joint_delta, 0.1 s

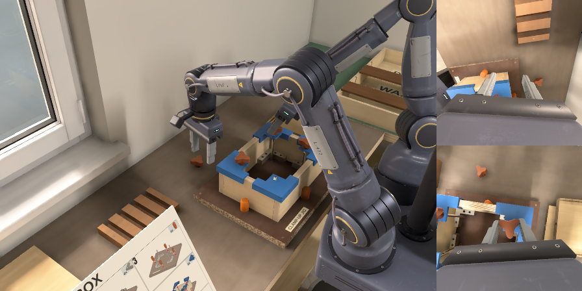R joints -31 23 -12 119 -43 25 41, 457 -93 147, 43 10 -90, 23 -97 0, 43. L joints -20 32 -17 84 -12 67 87, 516 196 192, 1 0 -100, 97 -22 1, 58. Torso joints 464. Base. Camera -67 907 908, 48 -64 -60, -80 -60 1

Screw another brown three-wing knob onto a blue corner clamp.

R395529419489468540704486 B500500500
